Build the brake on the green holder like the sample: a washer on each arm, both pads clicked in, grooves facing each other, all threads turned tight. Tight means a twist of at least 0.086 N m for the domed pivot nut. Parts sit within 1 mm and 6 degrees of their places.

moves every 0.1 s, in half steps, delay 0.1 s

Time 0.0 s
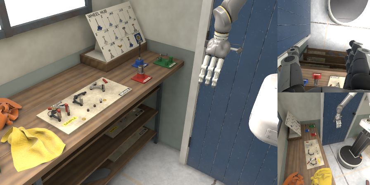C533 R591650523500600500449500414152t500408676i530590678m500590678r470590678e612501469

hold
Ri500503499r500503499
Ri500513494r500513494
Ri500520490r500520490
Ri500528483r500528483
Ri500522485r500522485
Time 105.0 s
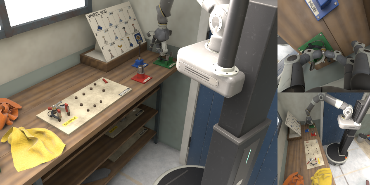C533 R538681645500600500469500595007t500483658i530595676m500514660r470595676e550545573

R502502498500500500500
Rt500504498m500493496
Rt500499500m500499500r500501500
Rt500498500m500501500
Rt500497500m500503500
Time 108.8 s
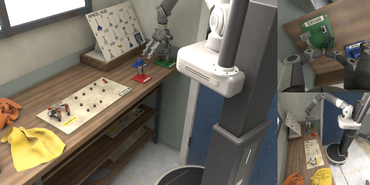C533 R538681645500600500407500464006t500483657i530613666m500513660r470613666e565544578

R500502502500602500500i500492505r500492505
R500502502500602500500i500492505r500492505e459498488
R502502502500604500500i500492505r500492504
R502502502500600500500i500491504
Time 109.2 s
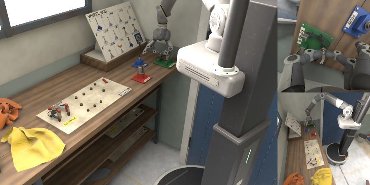C533 R538681645499600500405500533006t500484657i530604672m500513660r470605672e559544576

R502502500500596500500
R504502499500584500500i500496502r500495502
R504502499500566500500
R504502499500542500500
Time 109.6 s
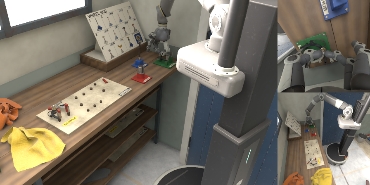C533 R538681645499600500457499590005t500484657i530595676m500513660r470597675e551544574

R504502499500518498500
hold
hold
Rt500506497m500490495
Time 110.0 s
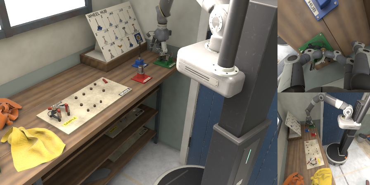C533 R538681645500600501470500595005t500484657i530595676m500513660r470595676e550545573

Rt500502499m500496498
Rt500499500m500501500
Rt500498500m500502500
Rt500496500m500504500
Rt500495500m500504500
Rt500497500
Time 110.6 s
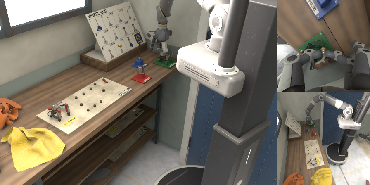C533 R539681645500600500470500595011t500481657i530595676m500516660r470595676e550545574

Ri500508496m500502500r500509496
Ri500517491r500517491
R500498500i500517490r500517490
R500496500500496500500i500516489r500516489
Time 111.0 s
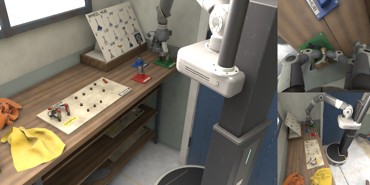C533 R539681645500600500469500595015t500479657i530607671m500518660r470606671e550545573

R501490496500474500500i500513490r500514489
R503484495500446500500i500511491r500511492
R502486498500422500500i500507494r500507494
R502494500498406500500
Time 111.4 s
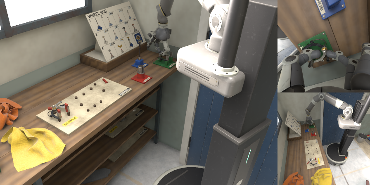C533 R539679645500600501443500582016t500479657i530622659m500518660r470623658e554542574

R500496502498400500500
R500498502500400500500i500501499
R500500502500398500500r500503497
R502500502500398500500r500503497
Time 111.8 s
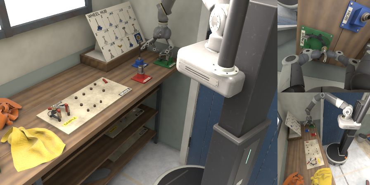C533 R539678645500600500402500518016t500479657i530624657m500518660r470619662e562542576

R502500502500398500500r500503497
R500502502500398500500r500506494
R498506500500402500500
R498510500500410500500
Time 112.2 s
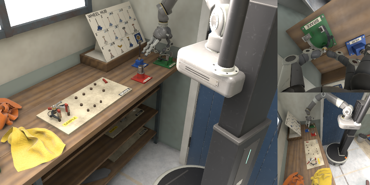C533 R539679645500600500418500442016t500479657i530625657m500518660r470618663e570543579

R498510498500426500500
R497510496500446502500t500504501m500496500
R497508496500470502500t500505501m500495500
R500506498t500505500m500495500
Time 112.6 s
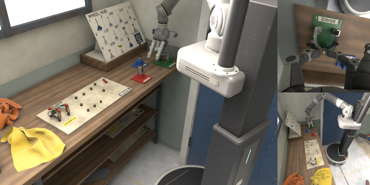C533 R539681645499600500457500410013t500480658i530625657m500517660r470619662e573546580

Rt500504500m500495500
Rt500499500m500499500
Rt500502498i500498502m500495497r500505496
R500502500500504500500t500505496i500495505m500490494r500501499
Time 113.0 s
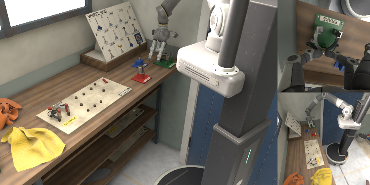C533 R539681645499600500459500409007t500482658i530624657m500513660r470619662e573546580

R500502500500528500500t500504497i500493506m500494496r500498501
R500500500500554500500i500492506m500493497r500496503
R498500500500576500500t500505498i500492506r500498501
R498500500500594500500t500505498i500492506m500492497r500501499
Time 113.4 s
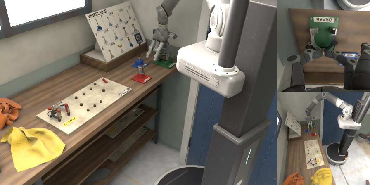C533 R539681645499600500428500431006t500483657i530616664m500513659r470612667e570545579

R498500502500600500500t500505498i500492505m500491496r500501499
R498502502498602500500t500506497i500492505m500490495
R500502502498602500500i500493504m500489495r500502499
R500502502500604500500t500507497i500493504m500488494r500502499
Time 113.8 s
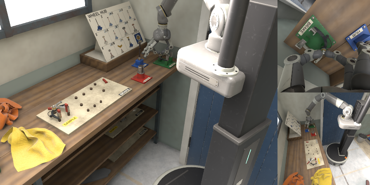C533 R538681645499600500400499503006t500484657i530606670m500513660r470609670e563544577

R502502502500604498500t500507496i500493504r500501499
R502502502500600498500t500508496i500494503m500487493e457504490
R502502502500598500500i500494503r500499501
R504502501500592500500
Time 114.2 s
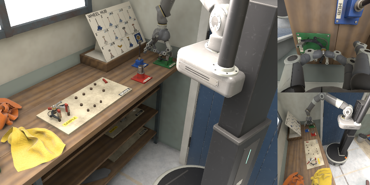C533 R538681645500600500432500573005t500484658i530599674m500513660r470607671e554544575

R504502501500576500500
R504502501500556500500t500506497m500489495r500500499
R504502499500528500500t500502499i500501500m500496498r500499501
R504502499500508500500t500499500m500501500
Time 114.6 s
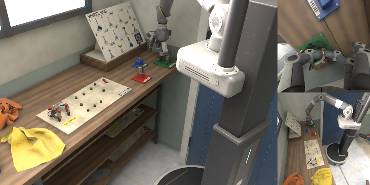C533 R538681645499600500468499595005t500484658i530596676m500513660r470607670e551545574

Rt500498500m500502500r500498502
R504502499t500496500m500504500r500499501
Rt500496500m500504500
hold
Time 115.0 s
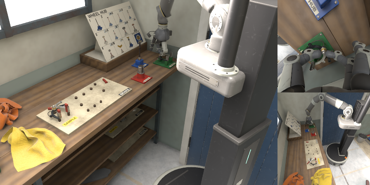C533 R539682645499600500470500595012t500481658i530598675m500516660r470606671e551545574

Ri500508496m500502500r500506496
Ri500515491r500512491
R500498500i500520487
R500496500500496500500i500517488r500509492
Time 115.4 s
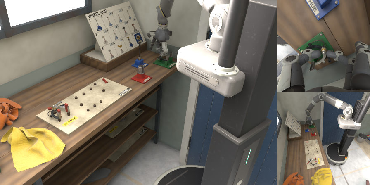C533 R539681645499600500469500595015t500479657i530611668m500518660r470614666e551545574

R502492498500478500500i500512491r500509492
R501488496500458500500i500507494r500509492
R502492498500444500500r500508493
R502502500500438500500r500507494
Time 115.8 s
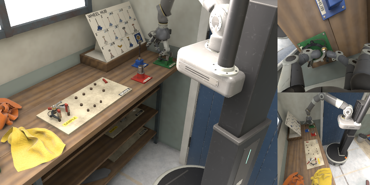C533 R539679645499600500443499582015t500479657i530623659m500518660r470619662e554542574

R498508502500446500500i500502498r500506495
R498508502500458498500t500504500m500496500r500505495
R498506500500478498500t500505500m500495500
R498504500500494500500m500495500
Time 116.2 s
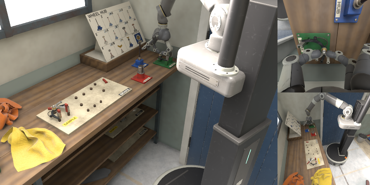C533 R539681645500600500420500560010t500482658i530622659m500516660r470621660e556544576

Rt500504500m500499500
Rt500499500
Rt500501498i500501499m500495497r500504496
R500502500500504500500i500499501m500494497r500502498
R502502500500522500500t500502499i500498501r500501499
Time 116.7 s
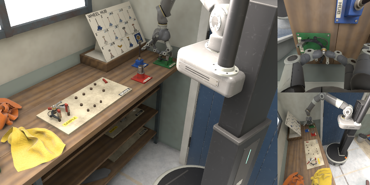C533 R538681645500600500420500560008t500483657i530622660m500514660r470619662e556544576

R502500500500542500500i500498502r500501499
R502500500500556500500t500503499i500497502m500494498r500501499
R502502500500562500500i500494505m500493497r500500499
R502502500500556500500t500504498m500492496r500500499
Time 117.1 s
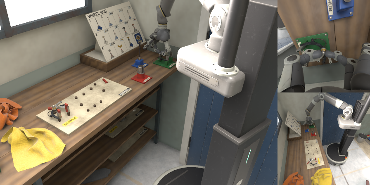C533 R538681645500600500445500584007t500483657i530618662m500514660r470615665e553544575

R502500500500544500500i500494504m500491496r500501500
R502500500500524500500t500505498i500498502r500502499
Ri500498501m500490495r500501499
Rt500506497i500495503m500489495r500498501
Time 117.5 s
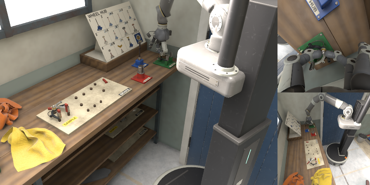C533 R538681645500600500469500595007t500483657i530613667m500514660r470614666e551545574

R502502500i500495503m500488494r500496502
Rt500505497m500491495r500497502
Rt500502499i500502499m500497498r500501500
Rt500499500i500504498m500501500r500503498
Rt500498500i500503498m500502500
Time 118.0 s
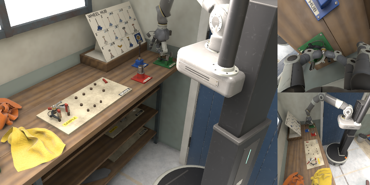C533 R539681645500600500469500595008t500483657i530611668m500514660r470612668e551545574

Rt500496500m500504500r500501499
hold
hold
Ri500507495r500506496
Ri500510493r500509493
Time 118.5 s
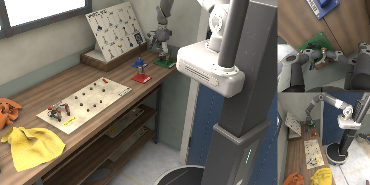C533 R539682645500600500469500595015t500480657i530612667m500518660r470613667e551545574

R500498500i500510492r500509493
R500496500500496500500i500506494r500506494
R501490496500474500500i500505496r500504496
R503486493500448500500
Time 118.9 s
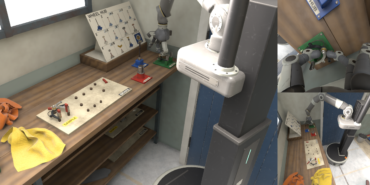C533 R539681645500600500465500594015t500479657i530620661m500518660r470622659e552544574

R504486497500424500500i500503497
R502492500500408500500i500504496
R501496504500402500500i500504496
R501500504500402500500i500503497
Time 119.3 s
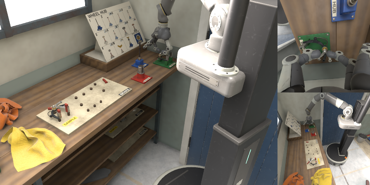C533 R539679645500600500417500556015t500479657i530620661m500518660r470624657e559541575

R500504502500404500500i500503497
R500510500500410500500
R498512500500426500500i500503497
R496512499500446500500t500504500i500505495m500496500
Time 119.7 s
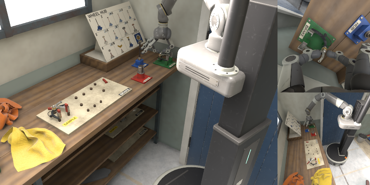C533 R539680645500600500401500487015t500479657i530619662m500518660r470624657e565543578

R496508499500472500500t500505500i500506495
R500504500m500496500
Rt500504500m500495500
Rt500498500
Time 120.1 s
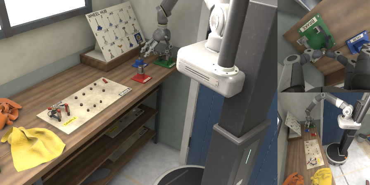C533 R539681645500600500405500469008t500483657i530623659m500515660r470624657e566545578

Rt500500499i500501499m500496498r500500501
R500502500500504500500t500501498i500498501r500497503e491500498
R502502500500526500500t500504499i500497502m500496498r500495505
R502500500500548500500i500498502r500494505
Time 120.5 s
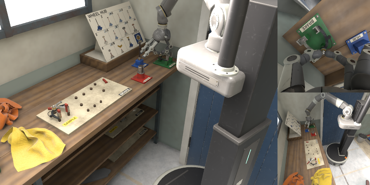C533 R538682645500600500404500470007t500483657i530623659m500513659r470624658e565544578

R500500502500560500500i500501499m500495498r500496503
R500500502500566500500t500503499i500502499m500494497
R500500502500566500500t500504498m500492496r500496503
R500500502500562500500i500499500r500495504
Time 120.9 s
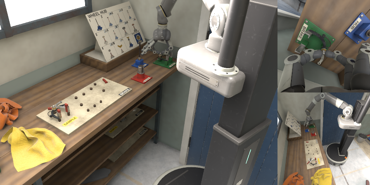C533 R538681645500600500402500520006t500484657i530618663m500513660r470618663e560544577

R500500502500558500500t500505498i500498502m500491496r500494504
R502500502500554500500i500495504m500490495r500496503
R502500502500552500500t500506497i500494504m500489494r500497502
R502500502500550500500i500497502m500488494r500497502
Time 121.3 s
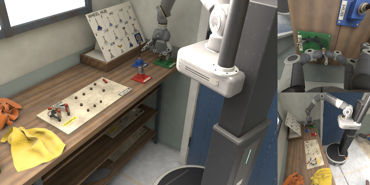C533 R538681645500600500421500561006t500484657i530615665m500513660r470612667e556544575

R502500502500546500500t500507496i500498502m500487493r500497502
R502500502500542500500i500496503r500496502
R502500502500540500500t500508496i500496502m500486492r500496502
R502500500500536500500i500499500r500496502
